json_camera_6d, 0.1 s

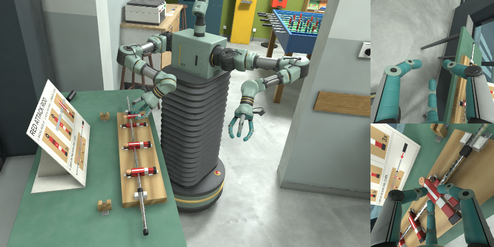R -257 -48 1514, -73 65 21, 64 54 54, 26, tips 0 -19 143, 21 8 145, -21 8 145. L 243 56 1324, -26 94 -22, -17 -27 -95, 49, tips 0 32 147, 28 -16 147, -28 -16 147. Base. Camera 1695, 6 -85 -53
{"right": {"position": [-0.257, -0.048, 1.514], "rotation": [-0.236, -0.528, 0.816, 0.644, 0.543, 0.538], "gripper": 0.026, "thumb": [0.000, -0.019, 0.143], "index": [0.021, 0.008, 0.145], "middle": [-0.021, 0.008, 0.145]}, "left": {"position": [0.243, 0.056, 1.324], "rotation": [0.949, 0.212, -0.232, -0.171, -0.270, -0.948], "gripper": 0.049, "thumb": [0.000, 0.032, 0.147], "index": [0.028, -0.016, 0.147], "middle": [-0.028, -0.016, 0.147]}, "base": [0.000, 0.000, 0.000]}

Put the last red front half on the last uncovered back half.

{"right": {"position": [-0.260, -0.041, 1.518], "rotation": [-0.236, -0.528, 0.816, 0.644, 0.543, 0.538], "gripper": 0.011, "thumb": [0.000, -0.018, 0.143], "index": [0.013, 0.007, 0.142], "middle": [-0.013, 0.007, 0.142]}, "left": {"position": [0.243, 0.056, 1.324], "rotation": [0.949, 0.212, -0.232, -0.171, -0.270, -0.948], "gripper": 0.050, "thumb": [0.000, 0.033, 0.147], "index": [0.029, -0.017, 0.147], "middle": [-0.029, -0.017, 0.147]}, "base": [0.000, 0.000, 0.000]}
